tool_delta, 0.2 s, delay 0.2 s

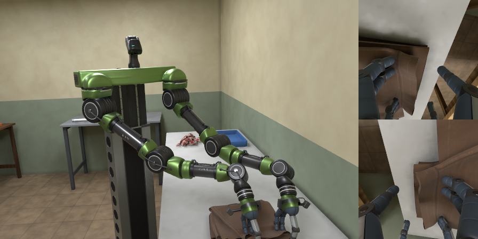R 250 646 865, 14 98 -13, -9 14 99, 80, tips 0 -46 146, 12 52 146, -12 52 146. L 377 647 878, -10 98 -15, 9 -14 -99, 80, tips 0 46 145, 12 -52 146, -12 -52 146. Base. Camera 709, -1 21 98, 100 4 0

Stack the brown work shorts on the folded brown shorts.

R498492485507501499499t500500500i500502500m500494500 L497508485494499501499t500500500i500499501m500505501 B500500500
